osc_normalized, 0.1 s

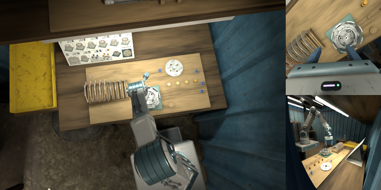R 479 97 150, 12 -5 -99, -60 -80 -3, 78. Base. Camera 284 122 1128, 18 -5 -98, -23 -97 0

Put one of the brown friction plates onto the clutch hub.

[0.028, 0.101, 0.023, -0.026, -0.057, 0.102, 0.31, 0.000, 0.000, 0.000]
